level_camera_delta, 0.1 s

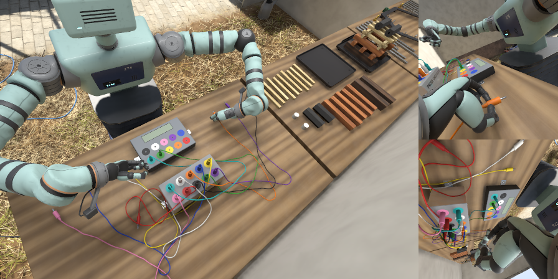R -98 551 179, 99 10 7, -12 70 71, 11, tips 14 23 90, 14 56 92, 5 36 62. L 129 729 499, -29 89 35, 86 8 51, 1, tips 15 -28 90, 16 -47 91, 5 -37 56. Base. Camera 1584, 12 88 46, 99 -14 0

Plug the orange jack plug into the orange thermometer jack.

R500501500500500500499t500500500i500500500m500500500 L482485470474512497499t501490495i501509494m500500499 B500500500
